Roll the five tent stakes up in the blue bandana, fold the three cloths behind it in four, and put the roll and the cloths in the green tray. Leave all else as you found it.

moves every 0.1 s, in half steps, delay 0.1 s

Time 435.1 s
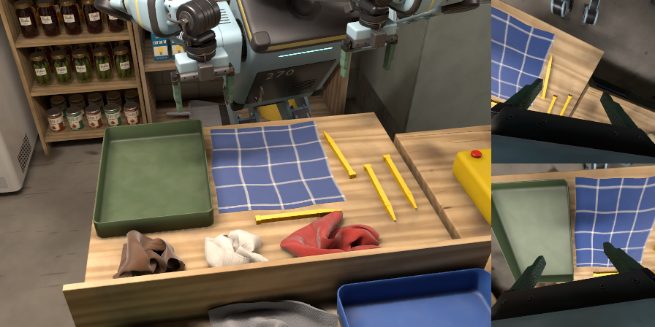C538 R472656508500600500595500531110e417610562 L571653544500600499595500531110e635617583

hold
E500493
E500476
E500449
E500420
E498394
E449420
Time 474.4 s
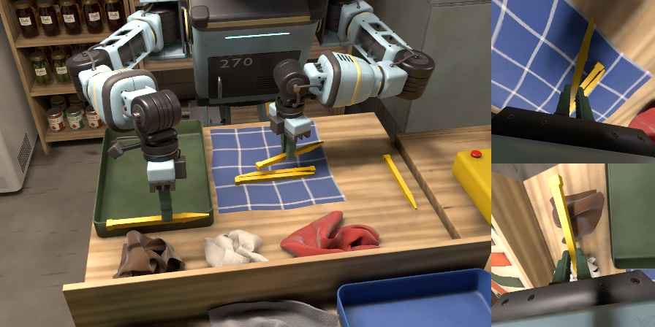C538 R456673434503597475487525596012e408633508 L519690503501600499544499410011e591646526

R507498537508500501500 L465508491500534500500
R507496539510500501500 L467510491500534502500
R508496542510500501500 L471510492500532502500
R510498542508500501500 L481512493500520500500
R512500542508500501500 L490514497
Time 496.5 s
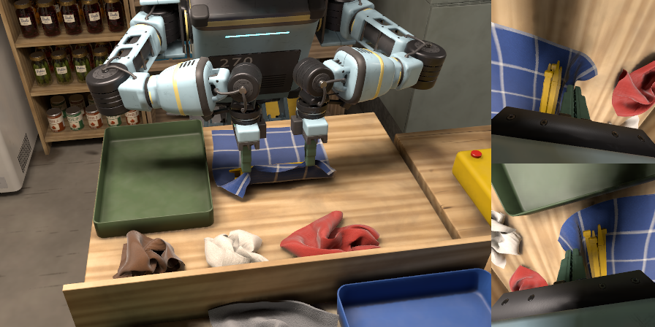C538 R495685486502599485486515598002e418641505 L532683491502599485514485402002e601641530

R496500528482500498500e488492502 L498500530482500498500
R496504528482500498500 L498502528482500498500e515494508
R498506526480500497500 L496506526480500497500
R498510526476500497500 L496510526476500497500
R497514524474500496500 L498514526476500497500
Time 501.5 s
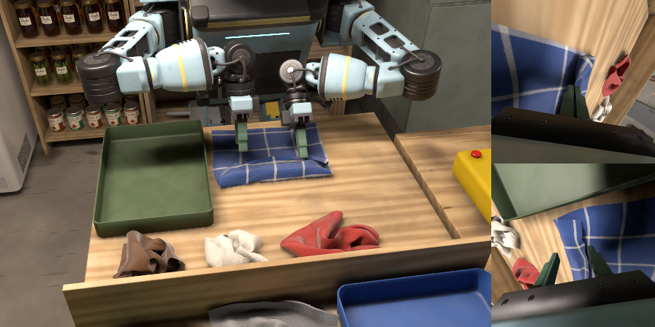C538 R492681502503597475487525596059e414633506 L531694507510570430510429430002e601649531

R498474484528500504500
R499484490518500502500
hold
hold
hold
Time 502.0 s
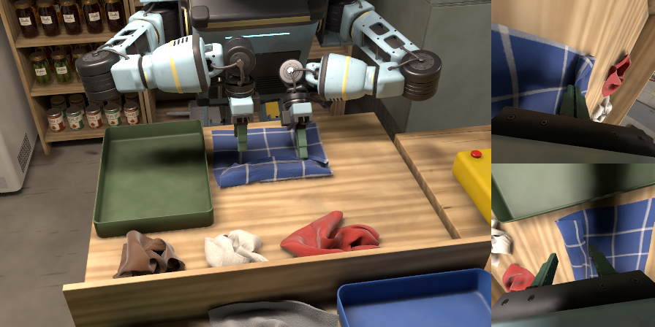C538 R492677499501600491486509599060e415632506 L531695507510571430510429430002e601649531

L500500500500500500510
L500500500500500500507
hold
hold
hold
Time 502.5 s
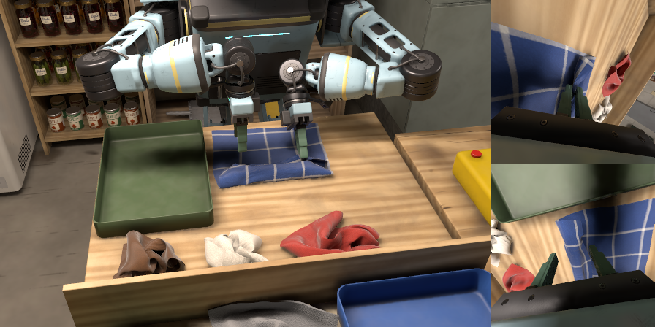C538 R492677500501600491486509599060e415633506 L531694507510571430510429430008e601649531

hold
L500500500500500500508
hold
hold
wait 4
L499494506502500500500
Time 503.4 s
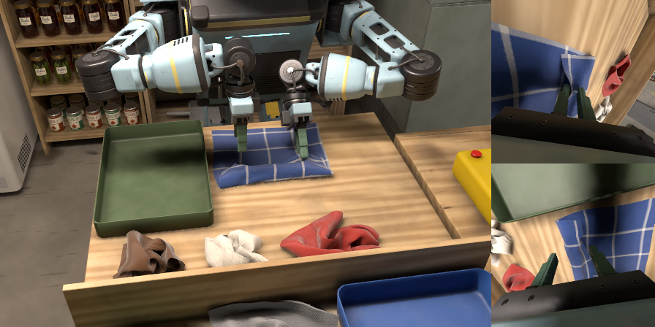C538 R492677500501600491486509599060e415633506 L531694507510571430510429430016e601649531

L498486514506500501500
L498482516508502501500e498484500
L498484512508500499508e497476495
L499484506514500502500e502476500
L498484500522500503509e510478503
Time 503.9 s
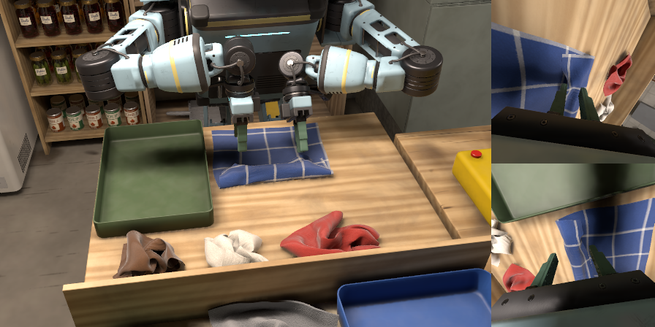C538 R491677500501600491486509599060e415632506 L531690510509576436510435425024e601645530

L499482496526500504500
L497482494526500504508
R500502500 L497484494526500504500
R502504498500500500503 L497486492526500504507
R506510497502500498500 L498488488527502506500
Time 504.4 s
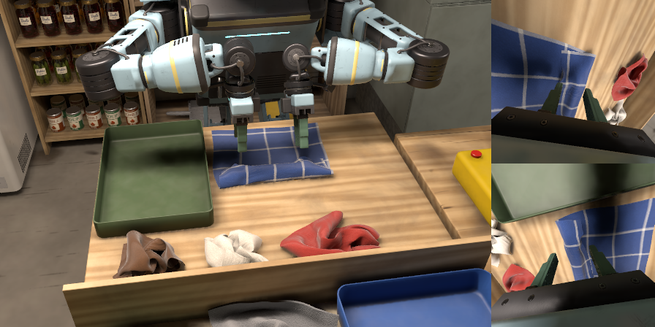C538 R492677499501600491486509599063e415632506 L530686509506590456512456411047e603641531

R509514495507500495500 L496492483527502510507
R509518493507500493500 L495496479527500512500
R511520493507500493503 L495498479527502510507
R511520493507500495500 L495498479527502510500
R513520494507498495500 L495498479527502512507
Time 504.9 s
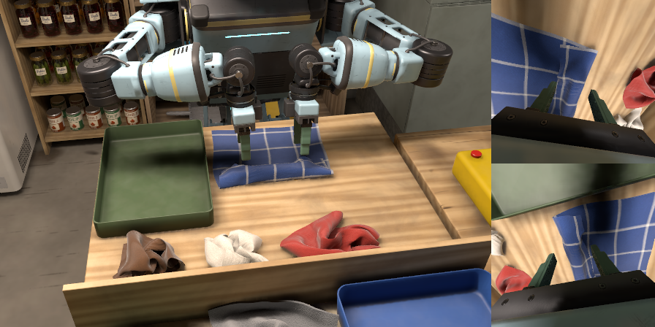C538 R494682498506600497487504599066e415637505 L528684504497598481514481403061e605642532

R511520493507498493500 L495498479527502512500
R511520493505500493500 L497496479525502510500
L498498488515500506500
R502504498 L499500496506500503500
R500500500500500500500
